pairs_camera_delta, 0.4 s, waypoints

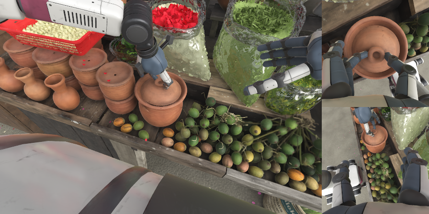R 226 -83 381, -65 9 76, 55 -64 54, 126, tips 0 -75 145, 23 74 147, 0 74 147, -23 74 147. L -3 -91 586, 22 42 88, 67 59 -45, 36, tips 0 30 144, 23 -78 145, 0 -24 146, -23 -78 145. Camera 610, 0 -61 -79

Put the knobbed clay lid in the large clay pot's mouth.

R: position x=+0 y=+0 z=+0 | L: position x=-1 y=-5 z=-8 rotation rx=-0.1 ry=+0.0 rz=+0.0 grip=+22 thumb thumb_x=+0 thumb_y=+15 thumb_z=+0 index index_x=+0 index_y=-11 index_z=-6 middle middle_x=+0 middle_y=-17 middle_z=+0 ring ring_x=+0 ring_y=-11 ring_z=-6
